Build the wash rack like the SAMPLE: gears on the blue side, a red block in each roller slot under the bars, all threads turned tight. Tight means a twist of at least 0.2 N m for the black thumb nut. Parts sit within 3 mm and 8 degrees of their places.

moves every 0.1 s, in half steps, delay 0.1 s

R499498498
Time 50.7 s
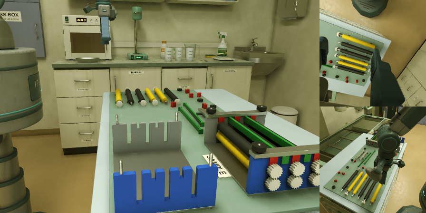C516 R441512536500600499476500597090e388378497

B503496500
B512487500
B523476500
B531467499
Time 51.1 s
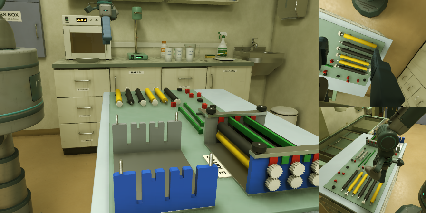C516 R446512532500600499476501597090e395378493

B535462499
B535463499
B529469499
B520479500
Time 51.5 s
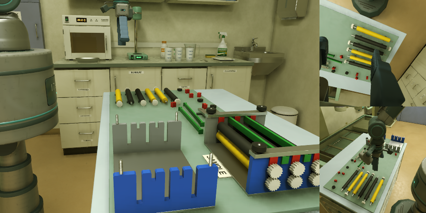C516 R465512520499600500477500597090e412378482

B509490500
hold
hold
hold
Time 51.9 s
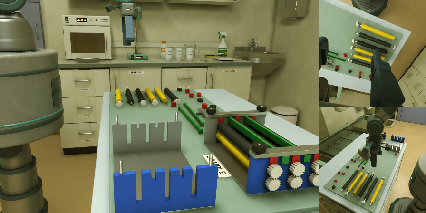C516 R467512518499600499477500597090e414378480

hold
hold
hold
hold
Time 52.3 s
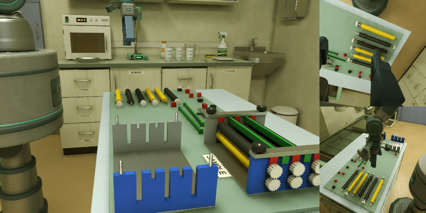C516 R467512518499600499477501597090e415378480

R496506499500504500460
R492516500500510500460
R489536502500532500460
R487554503500558500463
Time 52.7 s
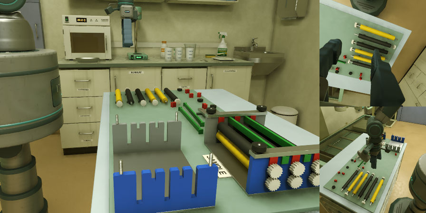C516 R466515519499600499483501598056e415378481

R485572504502578500500
R484582504502588498500
R484586503502592498500
R482584504500592500500
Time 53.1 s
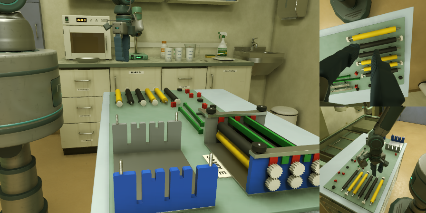C516 R463534520500600500548500588032e425386491

R484584504500592500500
R485584504502592499500
R486576501501584499500
R488564500501570498500
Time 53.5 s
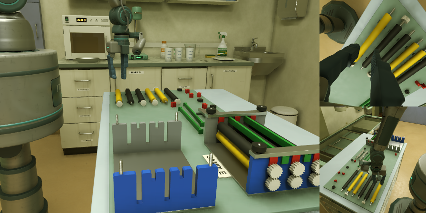C516 R460550521499600500589501546032e433395498

R493546501500546500500
R496530501500524500500
R498514498
hold
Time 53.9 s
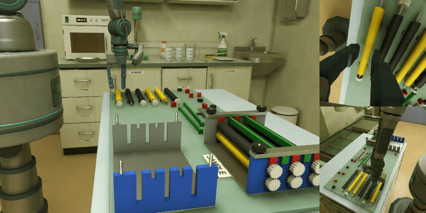C516 R459560522500600500598500518032e438403504

R498498498
hold
hold
hold
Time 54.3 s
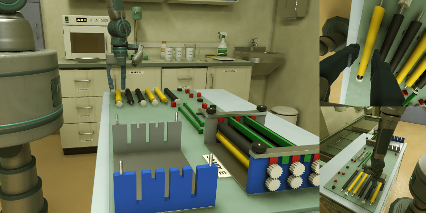C516 R459560521500600500598500518032e439404505

R499496496
R497494495
hold
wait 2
R500502498
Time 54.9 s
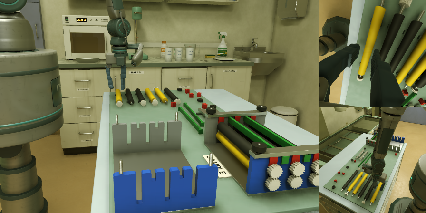C516 R459560521500600500598500518032e438403504

R500510498
R502522498
R500532498500502500500
R500536498
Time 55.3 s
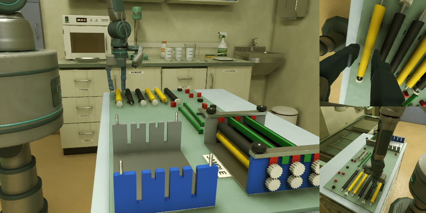C516 R459562521500600500598500518032e440405505

R498534500
R498524500502500498500
R498514498
R499506496
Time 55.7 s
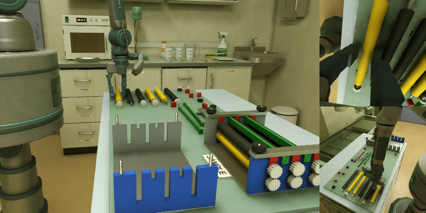C516 R459570521500600500598500517032e444412509

R496502497
hold
hold
R496498497500500500468
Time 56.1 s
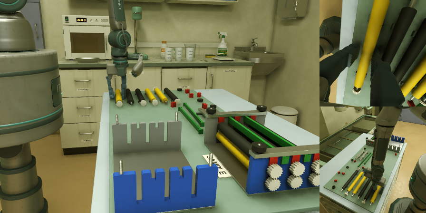C516 R459571521500600500598500517032e444412509

hold
hold
hold
hold
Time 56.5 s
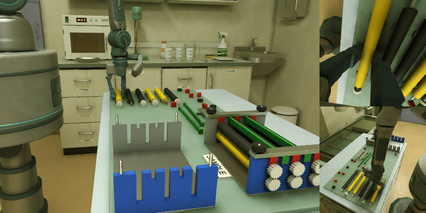C516 R459571521500600500598500517024e444412509

hold
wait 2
R500484500
R500466498
R500438490
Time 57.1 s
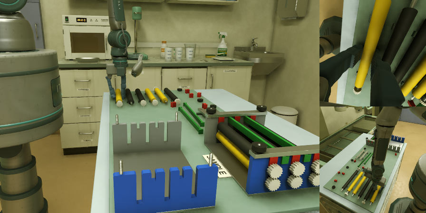C516 R459569521500600500598500517024e443410508

R502414476
R508414439
R516432403
R524458380
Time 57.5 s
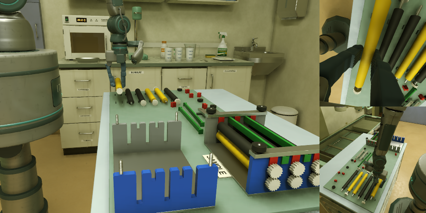C516 R460553513500600501598499517024e438396494

R526476371
R525486368
R523488368
R523486366
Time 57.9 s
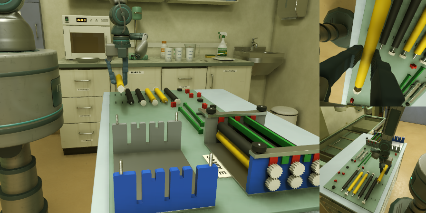C516 R465548489500600501598500517024e441392479

R525486366
R523488366496500499500
R525488368
R525486368
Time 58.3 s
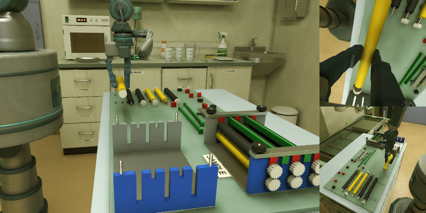C516 R470546462500600501598500517024e443390459

R525484368
R523486368
R525486368
R525486368
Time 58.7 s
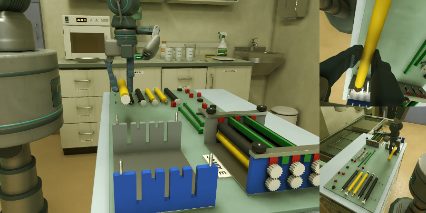C516 R475543434500600501598500517024e441390441

R524484370
R524486370
R524486370
R524486368
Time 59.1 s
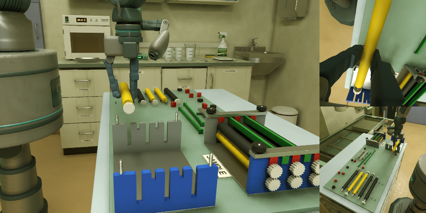C516 R481541407500600501598500517024e439392426

R524486370
R524490370
R524500374
R518524396
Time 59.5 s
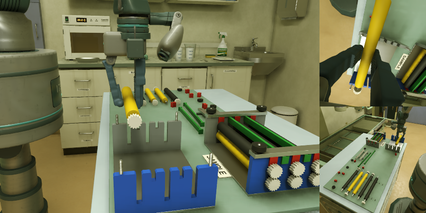C516 R486539379500600501598500517024e439398412

R513546423
R507548459
R503536484
R500518498
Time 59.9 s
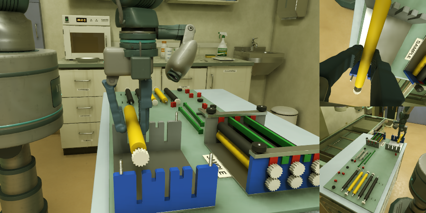C516 R489548361500600501598500517024e443410401

hold
hold
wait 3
R497496504
hold
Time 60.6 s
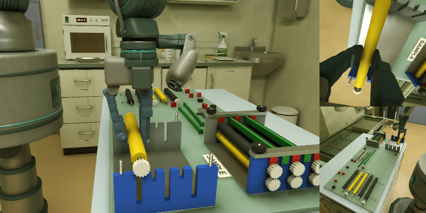C516 R489550361500600501598500517024e443411401

hold
hold
R497498506
R495504507
R494514509
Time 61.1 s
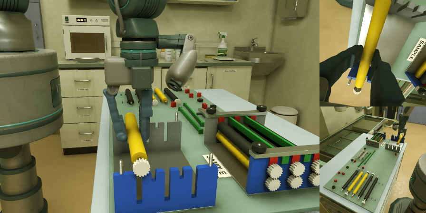C516 R489550362500600501598500517024e443411401

R495522507
R495530505
R495534503
R498536502
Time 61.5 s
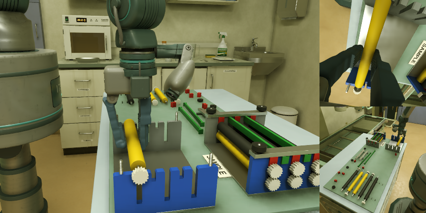C516 R489555363500600501598500517024e445413400

R498536502
R498532500498500500500
R498528502
R498518502
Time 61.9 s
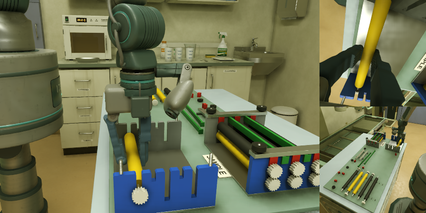C516 R488563363500600500598500517024e448419398

R498510502
R498502502
R498498502
hold
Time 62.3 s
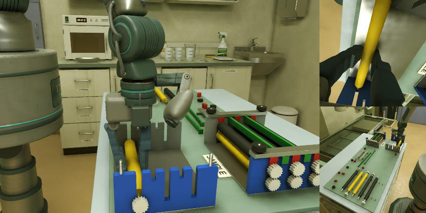C516 R489567363500600500598500517024e449422397

hold
R498498502500500500510
R498498502500500500507
hold
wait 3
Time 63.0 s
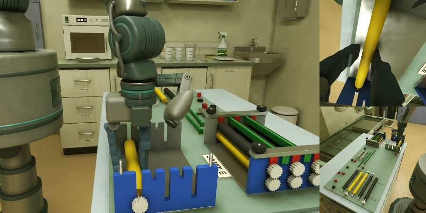C516 R489567363500600500598500517031e449422397

hold
hold
R500494502
R500490502
R500480500
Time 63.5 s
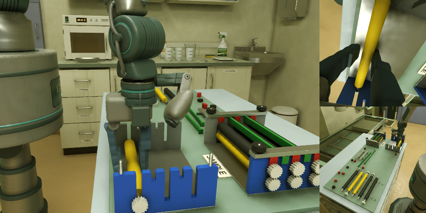C516 R489567363500600500598500517031e449422397

R500468502
R498442502
R497420508
R500414536
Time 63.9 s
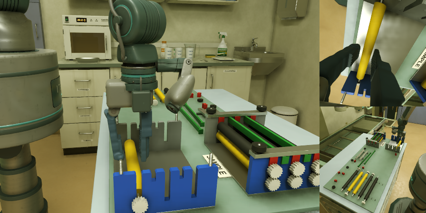C516 R489558363500600500598500517031e447417399

R506426572500500500497
R511456603
R512486620
R511502628
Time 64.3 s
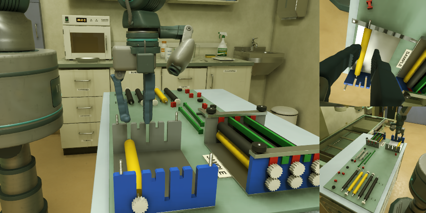C516 R491545380500600499598500517028e443404410

R511504628
R509504627
R511504628
R511504628
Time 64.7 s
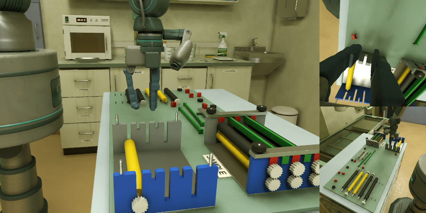C516 R493547407500600499599500517028e448400424

R510504628
R510504628
R512504628
R512504628
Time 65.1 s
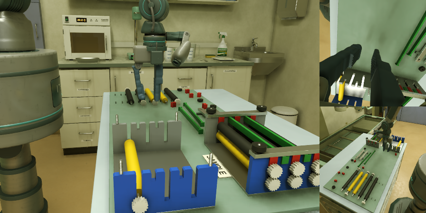C516 R496548434500600499598500517028e451399440

R512504628
R512504628
R510504628
R510504630
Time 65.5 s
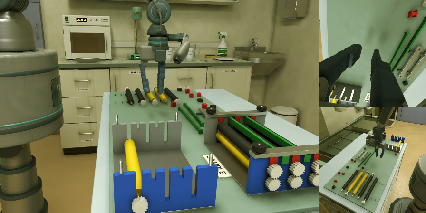C516 R499549460500600499598500517028e454400457

R512504630
R512504628
R513504626504498501500
R512504628
